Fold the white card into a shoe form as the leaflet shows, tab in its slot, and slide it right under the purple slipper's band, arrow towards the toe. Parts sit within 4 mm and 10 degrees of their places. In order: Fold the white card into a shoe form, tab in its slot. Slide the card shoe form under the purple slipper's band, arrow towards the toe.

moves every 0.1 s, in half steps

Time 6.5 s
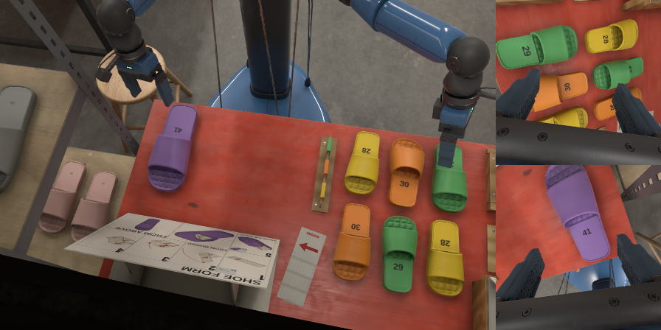C567 R426725390509596473411520541094e441689481 L601725349512590457449469420094e551689439

L500500500500500500460
R502500494 L494500496498502502460
R504502486500500502500 L486500490498504504460
R505504468498498506500 L470500477494508508460
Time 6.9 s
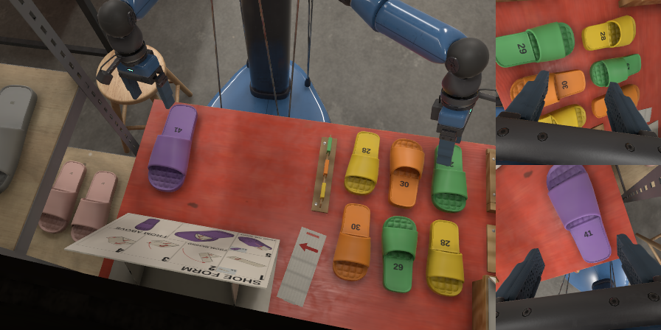C567 R427725388508596473411519541094e441689480 L599725347509589456448467421066e551689439

R509506448496498508500 L451498461490514514460
R515506428496498510500 L435496451486518518469
R517506416496498512500 L423492445484520522500
R518502412494500512500 L417490445484520524500
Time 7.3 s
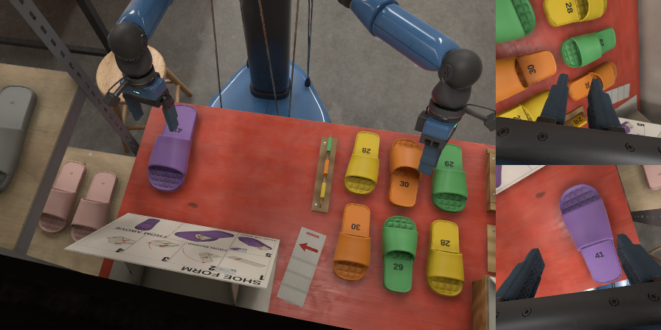C567 R430727371500596471409512539094e438690468 L584724337490584447444451433028e552689437

R522498412492500512500 L413486448484522526500
R524492414490500512500 L413482450482522528500
R527488416490502510500 L413476454482520528500
R529484415490502510500 L411472460482518528500
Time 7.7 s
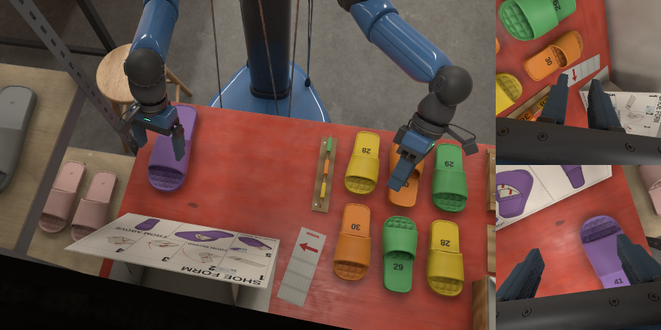C567 R435725352491593465408506540094e438689453 L564719326465573441447433449028e552688433

R531480417488502510500 L409468462482518528500
R533476419488502510500 L409466464485520530500
R535474419488502510500 L411462468485518532500
R537470421486500510500 L411456472485516534500
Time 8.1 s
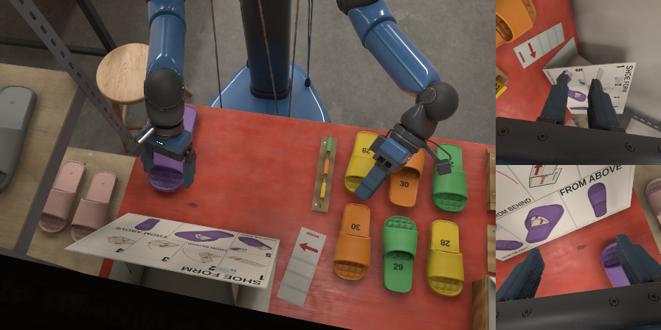C567 R442720333483589457409502541094e441685438 L544712319442555440459416464028e552687429

R539466425486500508500 L414452476485516534500
R541462429486502508500 L416446479485516536500
R543458431486502508500 L416442481487516538500
R543460437488500506500 L424444483489514536500
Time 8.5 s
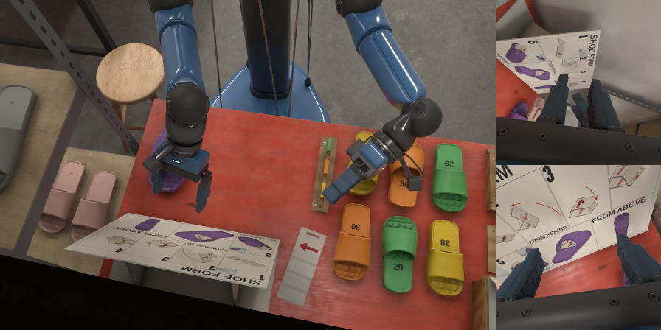C567 R451711317477583449409500541094e447680426 L525700314423530444480405476028e551686425

R539462445488500506500 L434448487489512532500
R529470459490500504500 L452460491492508526500
R520480476494500502500 L470472497496506516500
R510488490 L484484500496504508500
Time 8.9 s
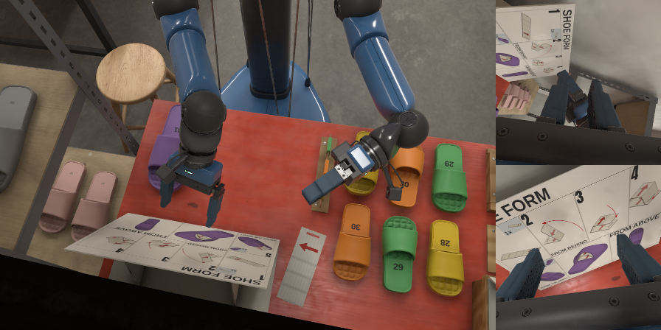C567 R457706309474579444409500541094e451675418 L516692312416514448495402481028e550685422

R504496498
hold
hold
hold
B500503500
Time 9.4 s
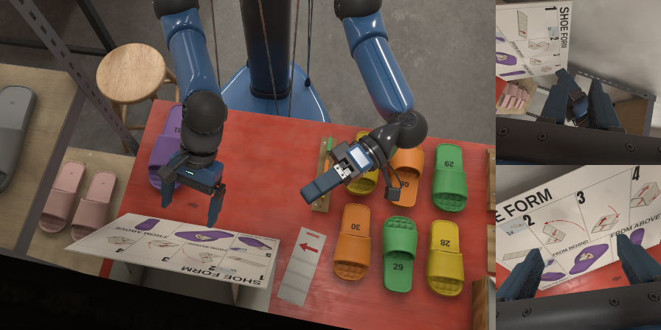C567 R457706309475579444409500541094e451675418 L516692312416513448496402482028e550685422

B501512501
B502523502
B503534503
B503543503
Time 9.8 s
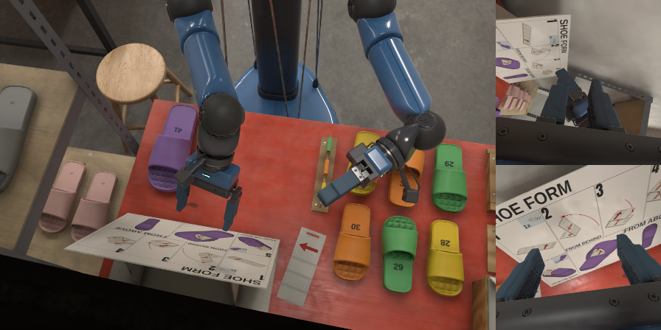C567 R468706307475579444409501541094e460675416 L526692310416514447495402482028e559685420

B504550504
B504553504
B505554505
B504553504
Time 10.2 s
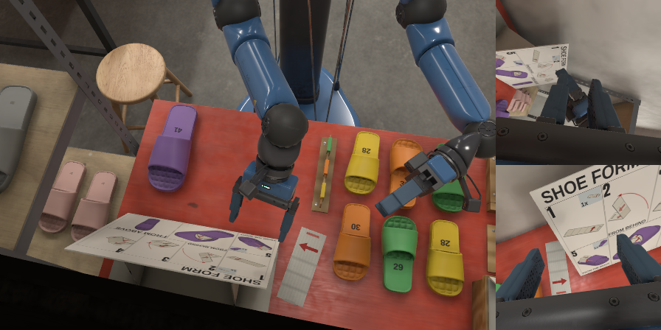C567 R496706301476579444408500539094e484675410 L554692305417513446496402482028e582685415

B504549504
B503542503
B503535503
B502525502
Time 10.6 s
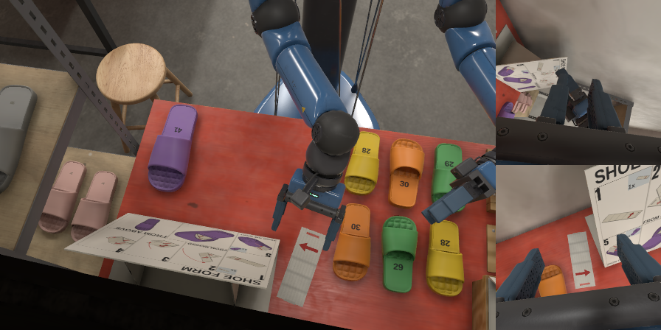C567 R515706297476579444408500539094e503675405 L573692301417513445497402482028e602685412

B501515501
hold
hold
hold
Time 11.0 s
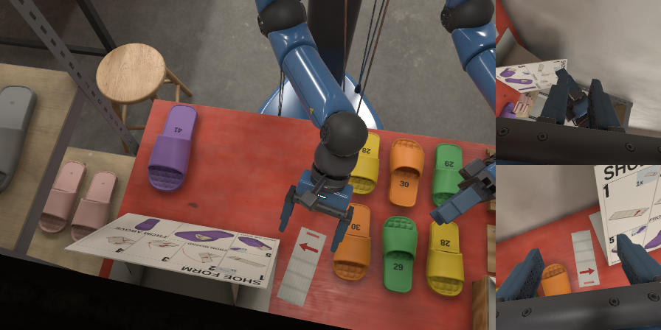C567 R517706296476579443408500539094e507675405 L575692301417513445496402482028e606685411

hold
hold
hold
R504502500 L504502500 B500500500
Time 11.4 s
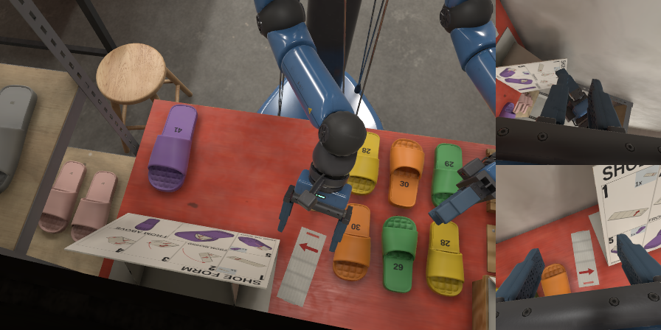C567 R517706296476579443408500539094e507675405 L575692301417513445496402482028e605685411

R500510500e500510500 L500508500e500510500
R496522502e500524500 L496520502e500524500
R496534502e500536500 L496534502e500536500
R498544500e500540500 L498544500e500540500
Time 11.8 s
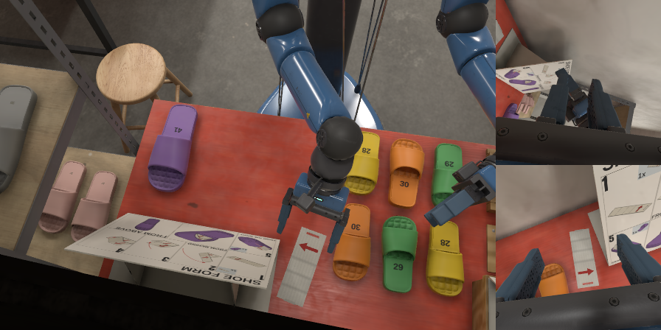C567 R516712297476579443408500539094e507679405 L574698302417513445496402482028e605690411

R502550498e500542502 L502552498e500540500
R502548500e500540500 L502548500e500540500
R502540502e500540500 L502538500e500540500
R500536502e500540500 L500536500e500540500
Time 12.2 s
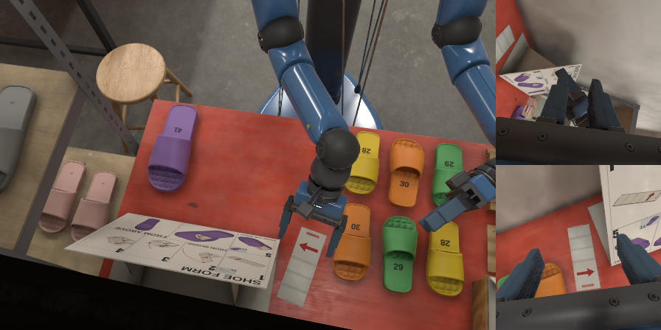C567 R517722296476579443408500539094e507688405 L575708301417513445496402482028e605699411

R498536500e500540498 L498538502e500540500
R498538500e500540500 L498538502e500540500
R500538500e500540500 L500538500e500540500
R500540500e500540500 L502540500e500540500
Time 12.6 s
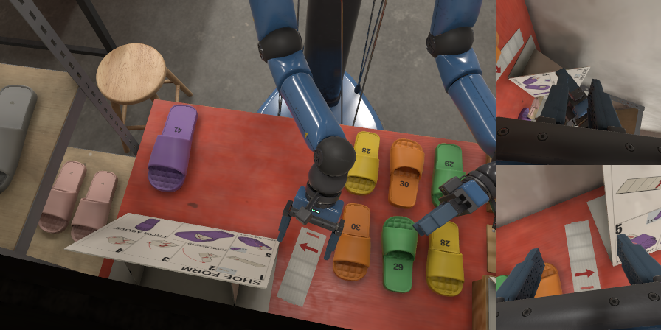C567 R516731296476579443408500539094e507697405 L574717301417513445496402482028e605708411

R500540500e500540500 L502540500e500540500
R500538500e500540500 L500538500e500540500
R500538502e500540500 L498538500e500540500
R500536502e500540500 L498536500e500540500
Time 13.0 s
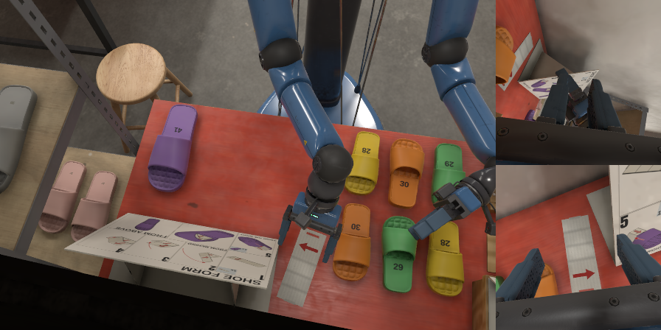C567 R516740296476579444408500539094e507706405 L574726301417513445496402482028e605716411

R500528500e500538498 L500526500e500540500
R500512500e500524498 L500512500e500526500
R500502500
L500500502
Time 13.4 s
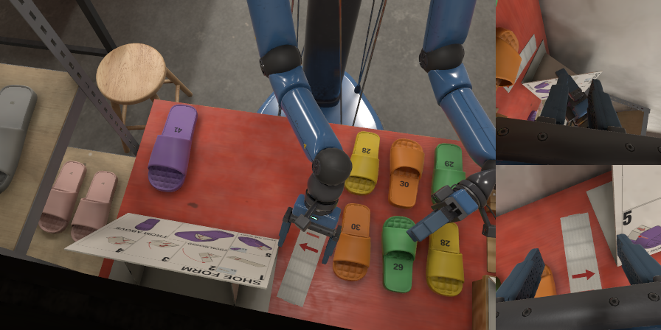C567 R516743296476579443408500539094e507712405 L574728301417513445496402482028e605722411

hold
hold
R500502500500500500487
R502512500
R502524500
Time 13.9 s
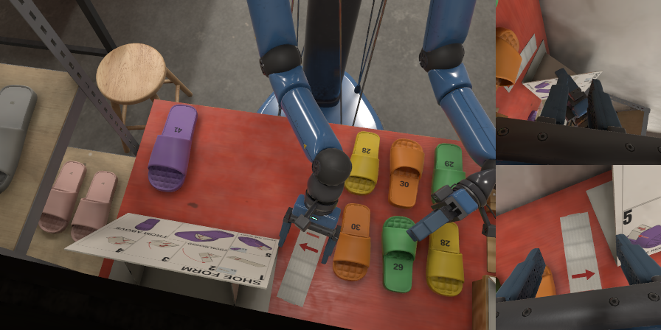C567 R516744296476579444408500539085e507712405 L574729301417513445496402482028e605722411

R504546498
R506564496500498500500
R506570494
R506566492
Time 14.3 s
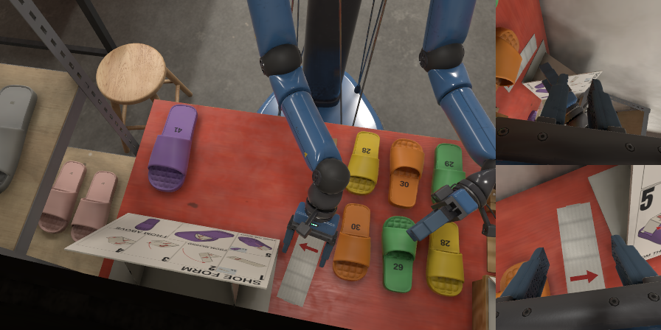C567 R517756295477579443407500538081e507712405 L574729301417513445496402482028e605722411

R502558488
R496546484498498500500
R492538482
R492530484
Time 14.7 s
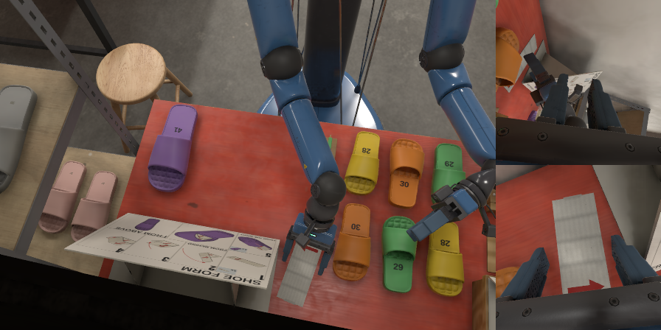C567 R517768292477579443407500537081e508709401 L574729301417513445496402482028e605722411

R496522490
R500518496
R500510500
R500506502
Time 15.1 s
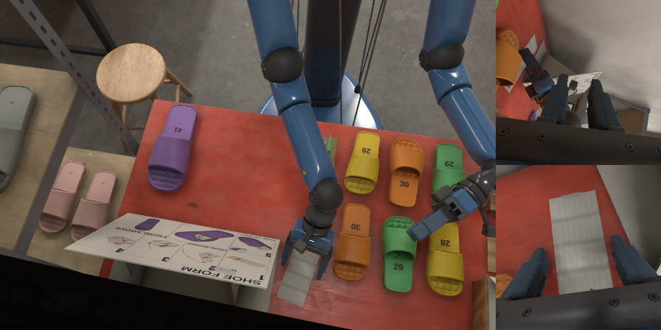C567 R516772290477579443407500537081e508707399 L574729301417513445496402482028e605722411

hold
hold
hold
R500502502502500500484
hold
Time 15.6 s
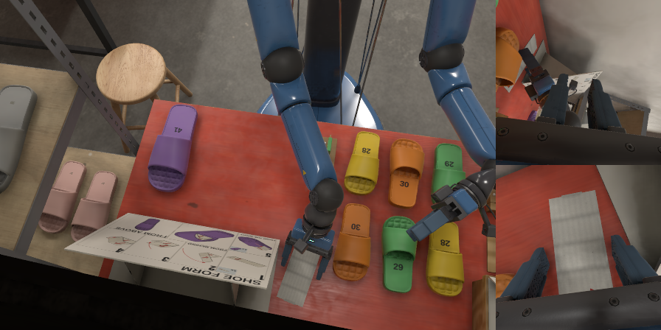C567 R516772290477579443407500537081e508707399 L574729301417513445496402482028e605722411

hold
hold
hold
hold
R498500500
